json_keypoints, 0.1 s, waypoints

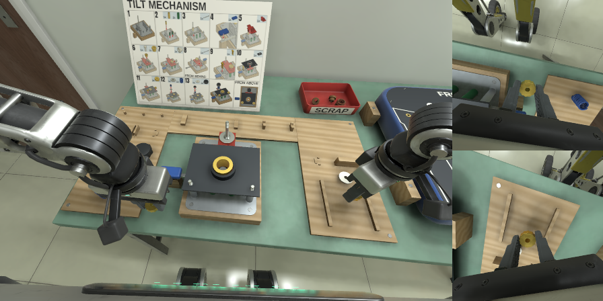R 295 -280 53, 0 0 -100, -44 90 0, 29. L 252 158 72, 1 0 -100, 8 100 0, 28. Base. Head 2 55. Camera 112 2 467, 57 2 -82, 3 -100 0
{"right": {"points": [295.3, -280.5, 173.5, 306.2, -302.3, 53.5, 284.6, -258.5, 53.5]}, "left": {"points": [251.2, 158.5, 191.7, 253.9, 182.2, 71.7, 249.9, 134.3, 71.7]}, "base": [0.0, 0.0, 0.000], "head": [0.028, 0.960]}

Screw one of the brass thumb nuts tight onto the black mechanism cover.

{"right": {"points": [295.2, -281.3, 177.9, 299.7, -290.3, 57.9, 290.9, -272.3, 57.9]}, "left": {"points": [267.9, 126.9, 242.3, 263.4, 135.7, 122.3, 272.6, 117.9, 122.4]}, "base": [-0.1, -0.1, 0.000], "head": [0.047, 0.946]}
